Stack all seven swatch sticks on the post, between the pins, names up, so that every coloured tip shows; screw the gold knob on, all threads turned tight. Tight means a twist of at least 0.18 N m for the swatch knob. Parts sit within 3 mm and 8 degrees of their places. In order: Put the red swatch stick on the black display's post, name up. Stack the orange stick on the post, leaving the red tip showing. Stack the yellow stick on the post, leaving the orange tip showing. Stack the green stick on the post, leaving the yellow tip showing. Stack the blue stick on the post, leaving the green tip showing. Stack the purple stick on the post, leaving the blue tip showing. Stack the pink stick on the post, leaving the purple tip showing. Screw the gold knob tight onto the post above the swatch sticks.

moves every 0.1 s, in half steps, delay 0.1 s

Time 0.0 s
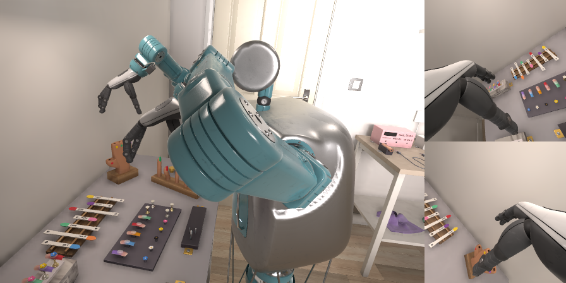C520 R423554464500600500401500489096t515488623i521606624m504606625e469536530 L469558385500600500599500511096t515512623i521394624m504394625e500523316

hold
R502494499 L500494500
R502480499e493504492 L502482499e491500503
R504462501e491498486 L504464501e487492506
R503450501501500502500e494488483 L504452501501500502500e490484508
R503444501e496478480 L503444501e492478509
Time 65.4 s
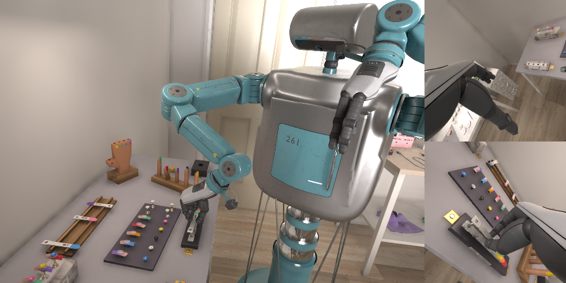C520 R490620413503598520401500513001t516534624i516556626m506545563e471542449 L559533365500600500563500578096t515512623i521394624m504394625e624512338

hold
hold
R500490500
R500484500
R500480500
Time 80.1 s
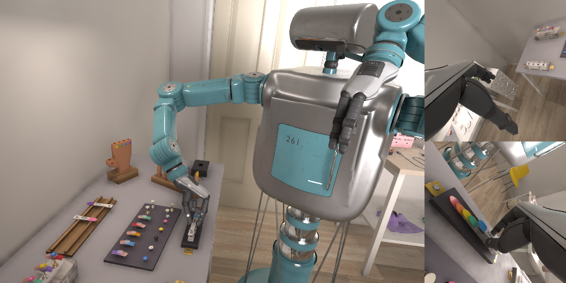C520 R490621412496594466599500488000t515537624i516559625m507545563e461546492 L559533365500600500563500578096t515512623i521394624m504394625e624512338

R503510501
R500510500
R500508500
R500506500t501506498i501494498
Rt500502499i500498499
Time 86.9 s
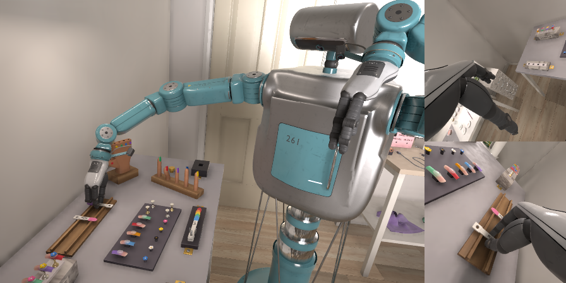C520 R412624433500600500489500401001t515534625i516558627m507543574e462546498 L559533365500600500563500578096t515512623i521394624m504394625e624511338

Rt501508497i502491496m500500497
Ri501493497
Rt501509497i501492498m500500497
Rm500500497
Rm500500497
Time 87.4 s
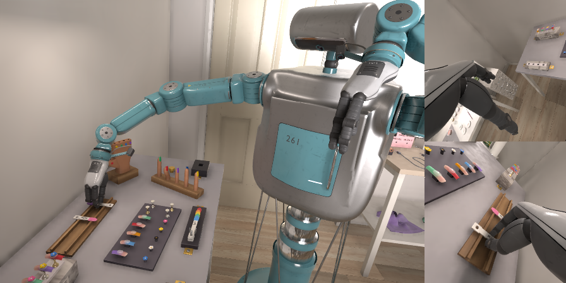C520 R412624433500600500489500401000t515535624i516557626m507543570e462546498 L559533365500600500563500578096t515512623i521394624m504394625e624511338

hold
Rt501508498m500500497
R500496500
R500490500
R502476499500502500500m500500497
R504458499500504500500e498468520
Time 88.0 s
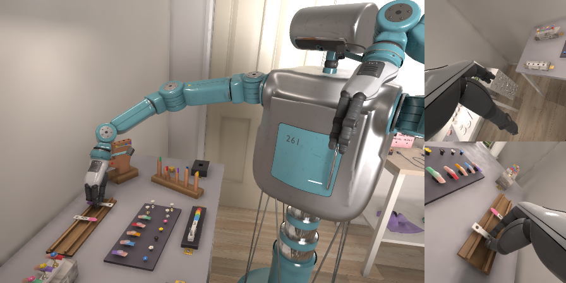C520 R412623433500600500489500401000t515535624i516557626m507543567e462545499 L559533365500600500563500578096t515512623i521394624m504394625e624511338

R516450497500510500500
R535450490502520499500m500501498
R552462485502530499500
R559478482499534498500
R563492481497536499500
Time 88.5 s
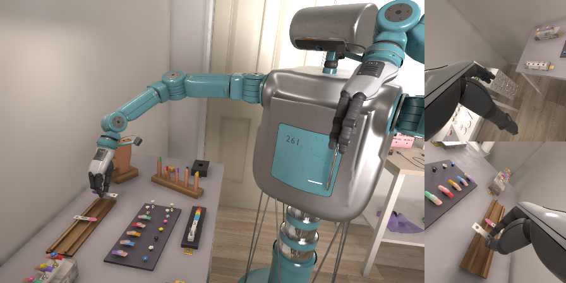C520 R420612431499600501472501404001t515535624i516557626m507545563e463535509 L559533365500600500563500578096t515512623i521394624m504394625e624512338

R563498481499536498500
R563498479499536498500
R561500480500536500500
R559500480500538500500
R559500480500538500500
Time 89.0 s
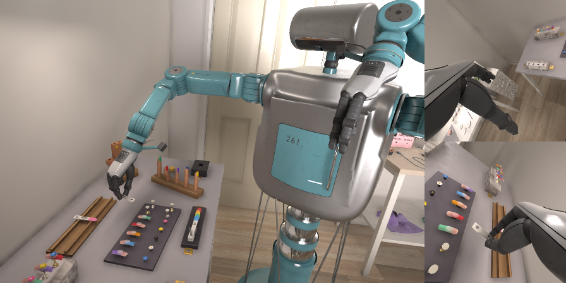C520 R437611426500600501443501418001t515535624i516557626m507545563e463534511 L559533365501600500563500578096t515512623i521394624m504394625e624512338

R561500482500538500500
R563500479498538501500
R561500480498538501500
R561500480500536500500
R563500481500536500500
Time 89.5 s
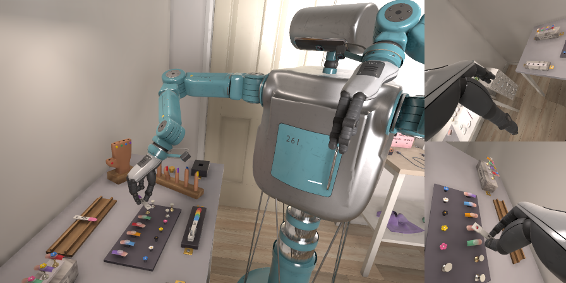C520 R453611421500600500419500442001t515535624i516557626m507545563e461537502 L559533365501600500563500578096t515512623i521394624m504394625e624512338

R563500481500538500500
R561500482499538498500
R561500482501536497500
R563502481502536499500e502510411
R563502481502536499500e507508407
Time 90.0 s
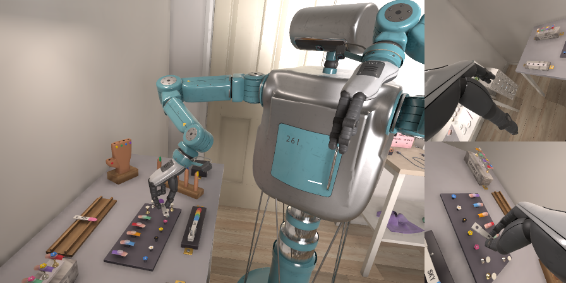C520 R470611416501600500404501472001t515535624i516557626m507545563e460541482 L559533365501600500563500578096t515512623i521394624m504394625e624512338

R561500482500538500500e514516411
R561504482500538500500
R558510483500534500500
R549516484500528500500
R536520488500522500500
